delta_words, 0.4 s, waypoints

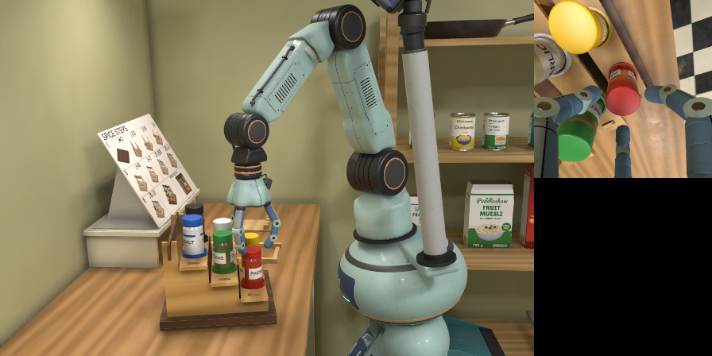R -48 431 1188, 0 100 -2, 56 -2 -83, 56, tips 0 -37 147, 31 18 147, -31 18 147. Base. Camera 1445, -1 23 97, 100 3 0

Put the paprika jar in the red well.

R up 81 tipaway 0 open 28t500486500i512507500m488507500 B500500500
